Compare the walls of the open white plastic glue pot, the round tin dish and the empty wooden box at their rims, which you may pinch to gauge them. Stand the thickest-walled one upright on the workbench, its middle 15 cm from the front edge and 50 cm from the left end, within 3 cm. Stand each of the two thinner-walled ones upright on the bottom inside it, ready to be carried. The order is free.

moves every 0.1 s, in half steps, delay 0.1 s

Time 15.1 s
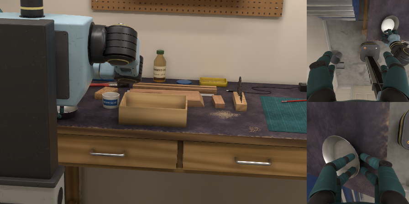C517 R410646700509591540481541411008t519487631i519511631m481511631r481489631e479591658 L354569691500600500600500492111t519566631i519434631m481434631r481566631e303542643

Rt500504500i500495500m500495500r500505500
Rt500504500i500495500m500495500r500501500
Rt500504501i500501500m500500499
Rt500504498i500492496m500491496r500510496
Rt500514492i500476486m500476486r500526485
Rt500518489i500470480m500469480r500532480
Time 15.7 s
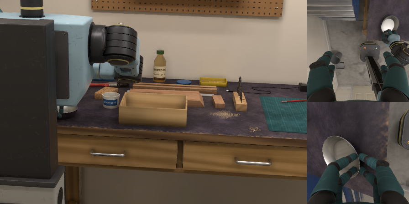C517 R410646700509591540481541411000t519492631i519508631m481508631r481492631e480591658 L354569691500600500600500492111t519566631i519434631m481434631r481566631e303542643

R501494498i500471481r500530480
R501474498t500517490m500470480r500530480
R501450498t500518489i500471480m500469479r500530479
R501432498m500469478r500531479
R502430497t501519489i500470479m500468478r500532478
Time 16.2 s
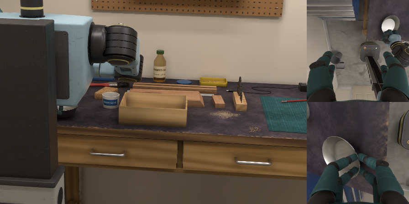C517 R410642700509591540481540411000t518493629i519506630m481506631r481494631e480589659 L354569692500600500600500492111t519566631i519434631m481434631r481566631e303542643

R502448497t501521487i500467475m500465474r500534474
R501470498t501523485i500464472m500463470r500537471
Ri500464471r500537470
R501496498
hold
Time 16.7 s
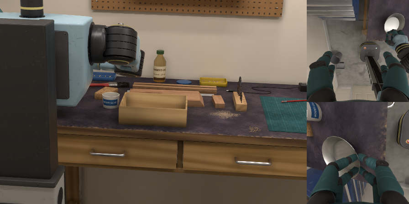C517 R410634700509591540481540411000t518493629i519506630m481506630r481494630e480587660 L354569692500600500600500492111t519566631i519434631m481434631r481566631e303542643

hold
hold
hold
R505500497
hold
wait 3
